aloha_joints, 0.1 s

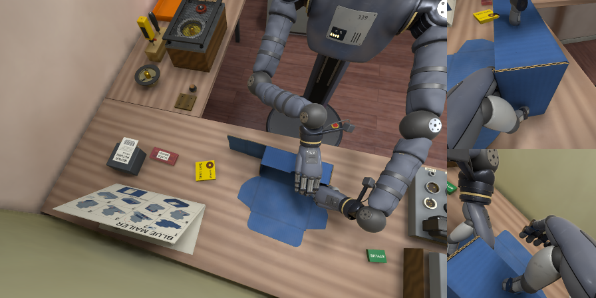R joints 53 3 -47 89 18 -79 31, 620 66 178, 18 8 -98, 91 37 19, 74, tips 17 3 125, 21 92 126, 4 91 125, -12 92 122, -28 92 108. L joints 68 15 -67 27 110 -94 -57, 573 136 57, -57 -8 -82, -22 97 6, 4, tips 15 -42 121, 21 -60 123, 3 -62 124, -13 -66 121, -28 -61 110. Torso joints 695. Base. Camera 885 -24 929, -30 -27 -91, -44 89 -11
[1.191, 0.258, -1.174, 0.465, 1.917, -1.634, -0.997, 0.04, 0.015, -0.042, 0.121, 0.021, -0.060, 0.123, 0.003, -0.062, 0.124, -0.013, -0.066, 0.121, -0.028, -0.061, 0.110, 0.917, 0.051, -0.827, 1.548, 0.319, -1.382, 0.548, 0.77, 0.017, 0.003, 0.125, 0.021, 0.092, 0.126, 0.004, 0.091, 0.125, -0.012, 0.092, 0.122, -0.028, 0.092, 0.108, 0.695, 0.000, 0.000, 0.000]

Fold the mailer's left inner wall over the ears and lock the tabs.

[1.223, 0.161, -1.199, 0.281, 1.891, -1.703, -1.112, 0.00, 0.022, -0.071, 0.105, 0.020, -0.047, 0.118, 0.004, -0.049, 0.118, -0.012, -0.063, 0.120, -0.028, -0.061, 0.110, 0.895, 0.057, -0.839, 1.543, 0.293, -1.346, 0.556, 0.62, 0.017, 0.009, 0.126, 0.021, 0.092, 0.126, 0.004, 0.091, 0.125, -0.012, 0.092, 0.122, -0.027, 0.093, 0.108, 0.694, 0.000, 0.000, 0.000]
